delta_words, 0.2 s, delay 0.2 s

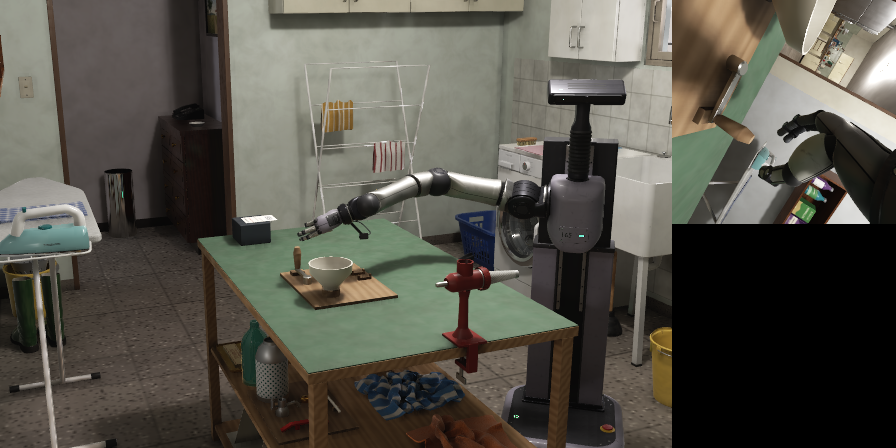R -91 643 2304, -74 44 50, -56 0 -83, 46, tips 13 10 105, 20 69 105, 5 69 105, -9 34 55. Base. Camera 784, 0 26 97, 100 1 0

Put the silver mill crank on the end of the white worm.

R left 1 down 19 near 8 close 1t500500499i500500500m500500500r500500500 B500500500
